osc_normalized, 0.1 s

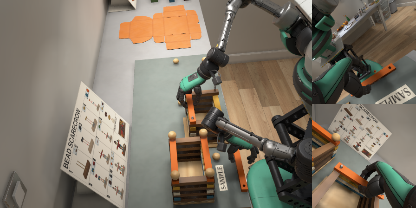R 547 6 995, 1 1 -100, 100 0 1, 20, tips 15 29 125, 24 64 125, 7 64 126, -10 40 63, -20 35 60. L 388 230 905, 0 2 -100, 100 -5 0, 43, tips 15 -18 124, 24 -76 125, 6 -76 125, -10 -40 66, -21 -39 59. Base. Camera 624 978 1886, 4 -74 -67, -100 3 -10

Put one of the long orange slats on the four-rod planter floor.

[-0.006, -0.018, 0.061, 0.000, 0.001, 0.014, 0.53, 0.000, -0.012, 0.002, 0.000, 0.007, 0.000, 0.000, 0.000, 0.000, 0.000, 0.000, 0.000, 0.000, 0.000, 0.000, 0.000, 0.000, 0.000, 0.000, 0.000, 0.000, 0.10, 0.000, 0.000, 0.000, 0.000, 0.000, 0.000, 0.000, 0.000, 0.000, 0.000, 0.000, 0.000, 0.000, 0.000, 0.000, 0.000, 0.000, 0.000]
